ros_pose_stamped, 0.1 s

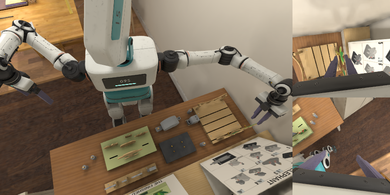R 130 -439 320, 0 0 -100, -48 -88 0, 128. L 384 696 217, 26 6 -97, 94 20 26, 30. Base. Camera 543 21 1008, -44 9 -90, 16 99 3
right_pose: {position: {x: 0.1298, y: -0.4395, z: 0.3201}, orientation: {x: -0.969, y: 0.248, z: 0.000, w: 0.000}}
right_gripper: {position: 0.1280}
left_pose: {position: {x: 0.3839, y: 0.6956, z: 0.2173}, orientation: {x: 0.623, y: 0.771, z: 0.103, w: 0.082}}
left_gripper: {position: 0.0297}
base: {forward: 0.0000, left: 0.0000, turn_left: 0.000}

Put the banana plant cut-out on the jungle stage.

right_pose: {position: {x: 0.1299, y: -0.4396, z: 0.3201}, orientation: {x: -0.969, y: 0.248, z: 0.000, w: 0.000}}
left_pose: {position: {x: 0.3925, y: 0.6930, z: 0.2156}, orientation: {x: 0.625, y: 0.778, z: 0.047, w: 0.036}}
